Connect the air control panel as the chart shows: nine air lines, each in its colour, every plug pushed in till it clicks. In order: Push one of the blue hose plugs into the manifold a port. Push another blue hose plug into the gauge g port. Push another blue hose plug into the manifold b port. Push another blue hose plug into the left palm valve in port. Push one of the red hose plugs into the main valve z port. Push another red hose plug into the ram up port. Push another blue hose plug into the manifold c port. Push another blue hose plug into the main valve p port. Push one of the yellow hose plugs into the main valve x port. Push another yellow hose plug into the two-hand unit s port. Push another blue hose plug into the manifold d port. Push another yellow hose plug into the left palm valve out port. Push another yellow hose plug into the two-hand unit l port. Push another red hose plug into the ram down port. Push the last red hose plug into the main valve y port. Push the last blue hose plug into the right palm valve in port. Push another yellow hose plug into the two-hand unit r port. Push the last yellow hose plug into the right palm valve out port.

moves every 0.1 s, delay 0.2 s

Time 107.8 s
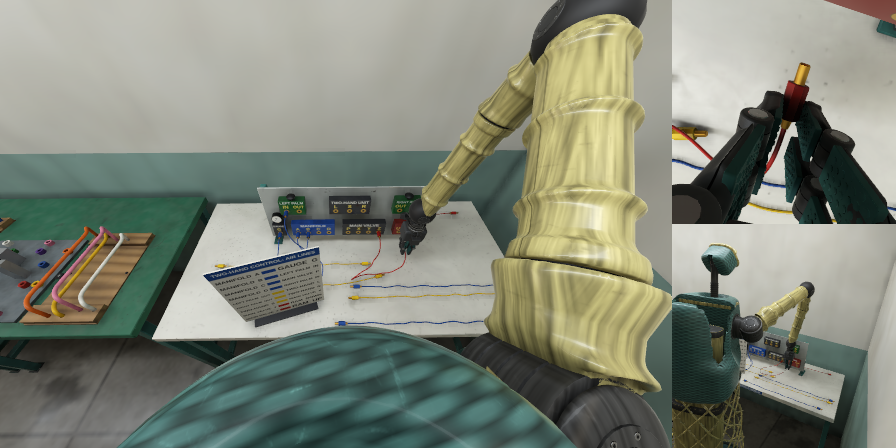C549 R570693385500600507600500501014e593519360 E484549

R497499514e510506499
R499499512500500500500e509505499
R499500510e508505499
R499500508e506504500
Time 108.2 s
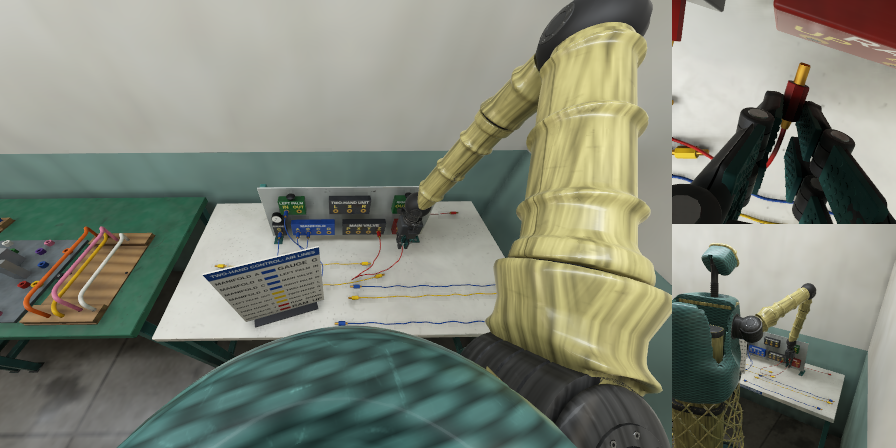C549 R569692392500600506600500502014e597522360 E484549

R499499507e505503500
R500499506e503503500
R500500505
R499499505
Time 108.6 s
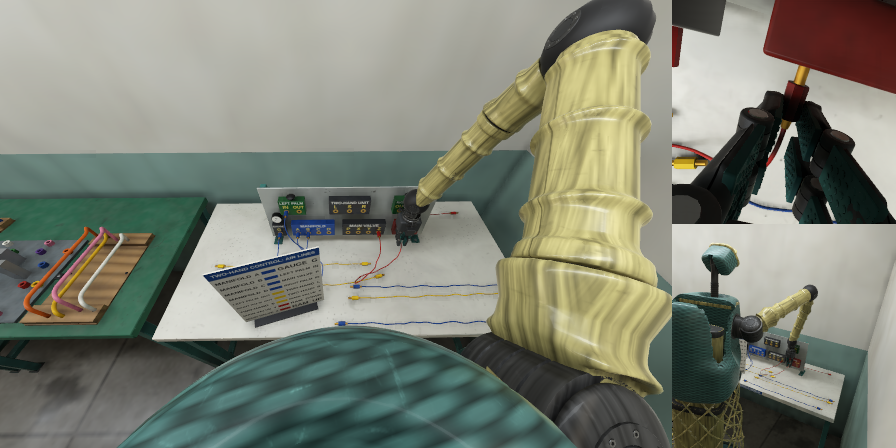C549 R569693395500600506600500501014e599523359 E484549

hold
hold
R499499503
hold
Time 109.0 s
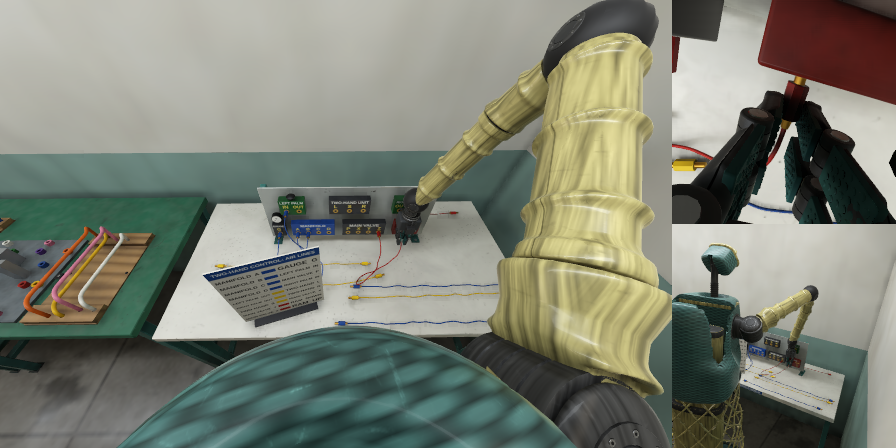C549 R569692396500600506600500501014e601524359 E484549

hold
R499499504504500500500
R499499502506500500500e464486508
R500498499506500500500e490494501
R500497499506500500500e523504492
R500497501505500500500
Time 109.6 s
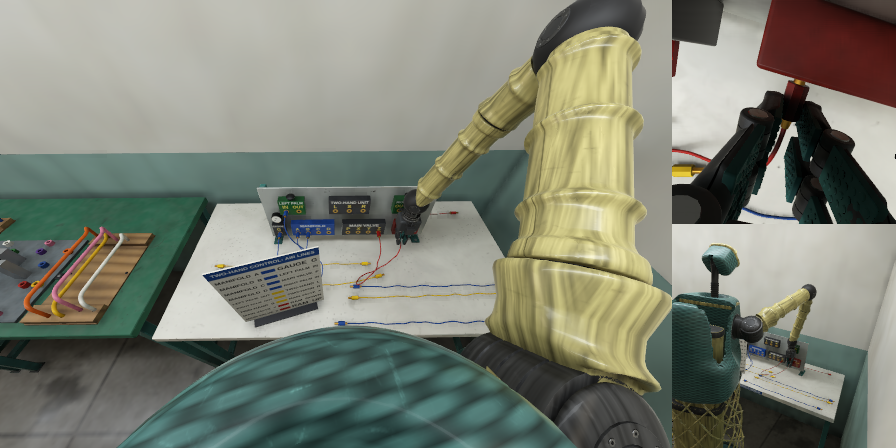C549 R569693396500599511600500501014e595522360 E484549

R499497504
R499497507
R499496510
R499497511502500500500
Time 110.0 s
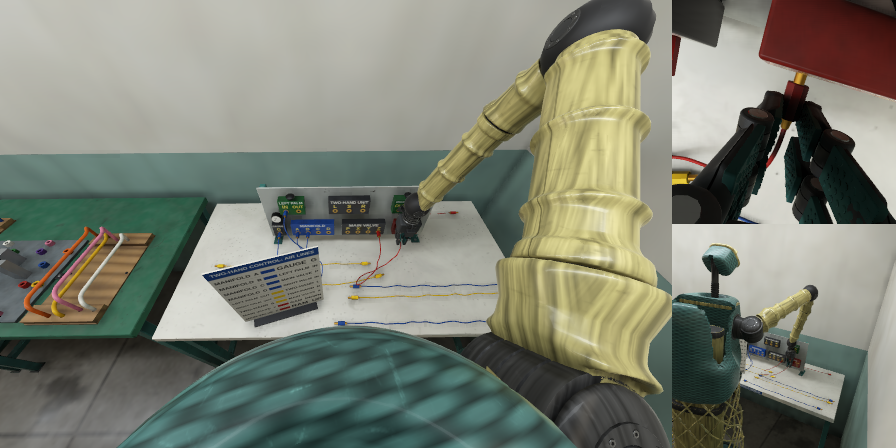C549 R568693396499599515600500502014e597523360 E484549

R500497513
R499497513
hold
R499498505
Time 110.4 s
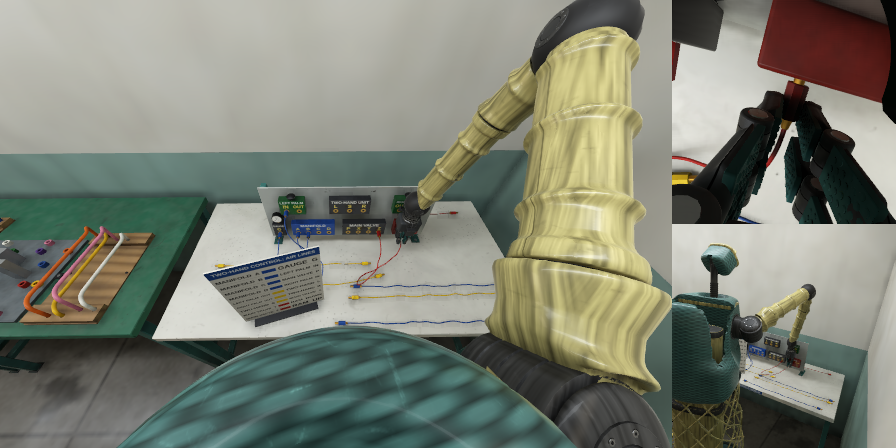C549 R569693398499599514600500502014e594522361 E484549

R499498501
R499498499
R499498498
R499498498
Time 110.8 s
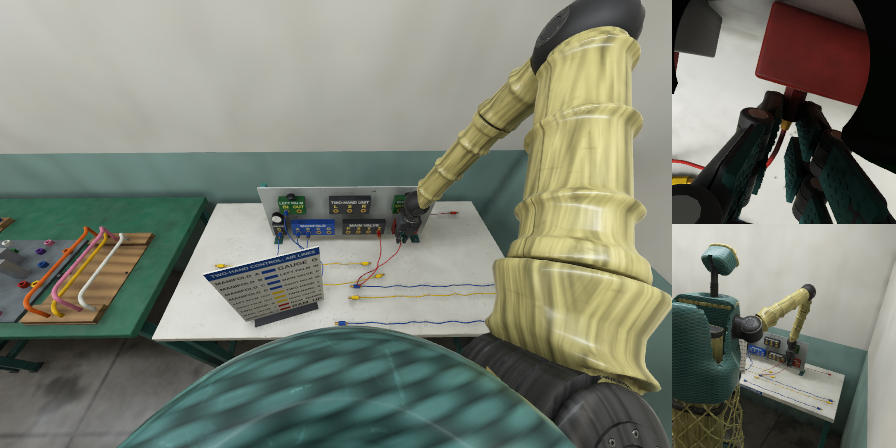C549 R569693398500599515600500501014e598522360 E484549

hold
hold
R499498498500500500516
hold
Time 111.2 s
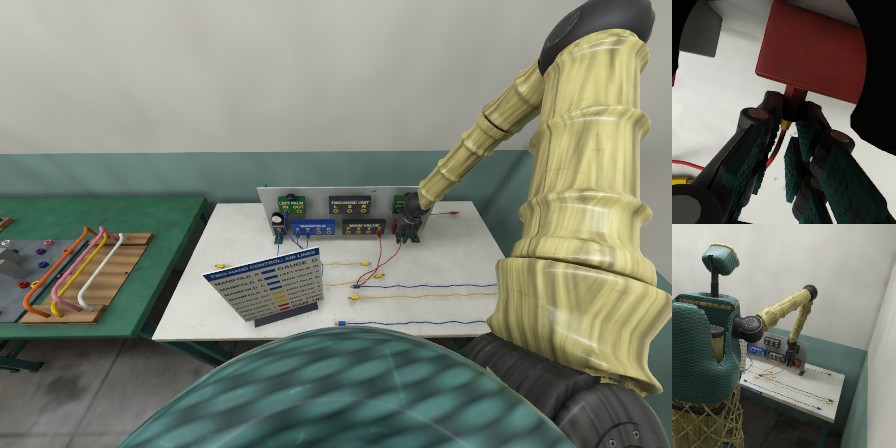C549 R569693397500599516600500501014e599523359 E484549

hold
R500499499
R500495497
R499486493
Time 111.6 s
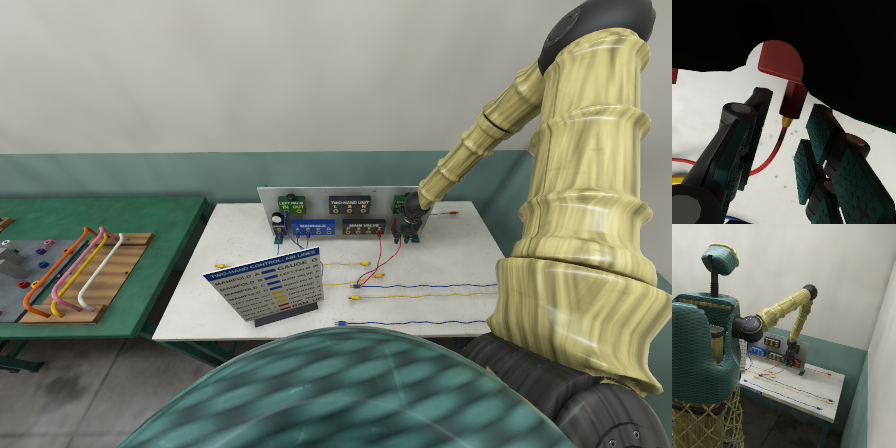C549 R569692397500599516600500501030e599522359 E484549

R497478489500497500500
R495474487500493500500
R493473486499489500500e482470489
R490474487499485499500e477470490
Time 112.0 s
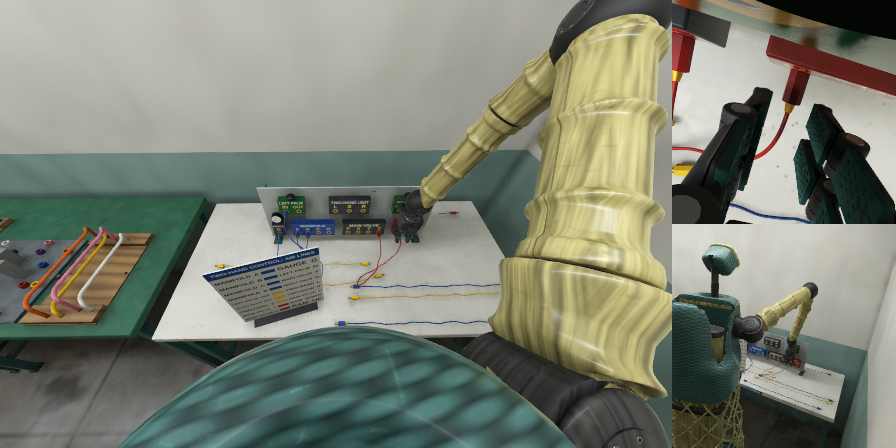C549 R568685394499599516600500505030e597514355 E484549

R486477486499483499500e492477488
R482482483498482500500e500484489
R480487480498482500500e494488493
R478492479499482499500
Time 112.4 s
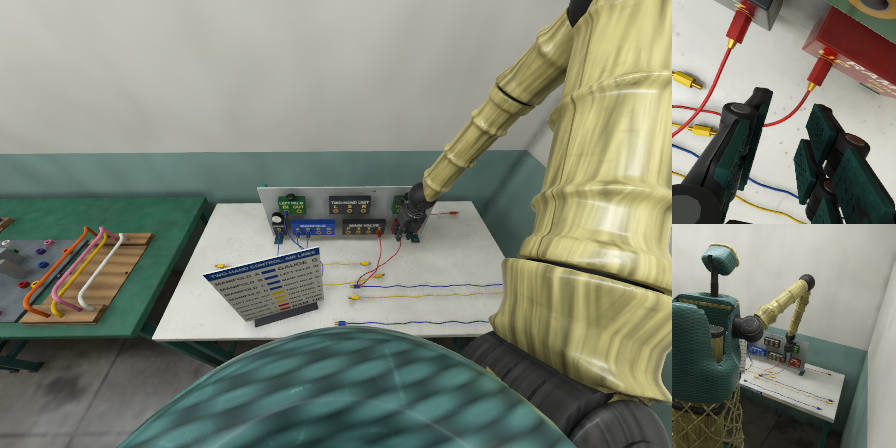C549 R564675388496599514596500528030e594504350 E484549

R476495479499482499500
R475498479499482500500
R477501478499482500500e489499504
R478503478499483500500
